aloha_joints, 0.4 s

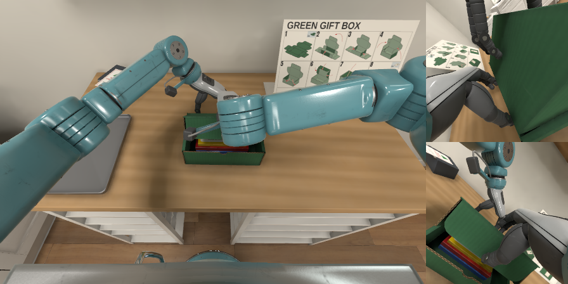R joints 89 21 -96 121 32 -97 101, 461 -32 136, 21 -1 -98, 98 -2 21, 64, tips 15 6 124, 21 85 125, 4 85 126. L joints 71 7 -58 52 83 -73 -55, 564 0 71, 0 0 -100, -3 100 0, 80, tips 15 1 124, 21 -95 126, 4 -94 125. Torso joints 345. Base. Head 0 54. Camera 128 0 511, 58 0 -81, 0 -100 0
[1.247, 0.117, -1.008, 0.902, 1.450, -1.274, -0.960, 0.84, 0.015, 0.001, 0.124, 0.021, -0.095, 0.126, 0.004, -0.094, 0.125, 1.552, 0.361, -1.677, 2.120, 0.560, -1.696, 1.765, 0.67, 0.015, 0.006, 0.124, 0.021, 0.085, 0.125, 0.004, 0.085, 0.126, 0.345, 0.000, 0.000, 0.000, 0.000, 0.950]

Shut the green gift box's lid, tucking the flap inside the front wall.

[1.250, 0.117, -1.007, 0.903, 1.450, -1.276, -0.958, 0.83, 0.015, 0.001, 0.124, 0.022, -0.094, 0.126, 0.004, -0.095, 0.125, 1.560, 0.373, -1.650, 2.056, 0.699, -1.624, 1.713, 0.52, 0.016, 0.011, 0.124, 0.021, 0.085, 0.125, 0.004, 0.085, 0.126, 0.344, 0.000, 0.000, 0.000, 0.001, 0.950]
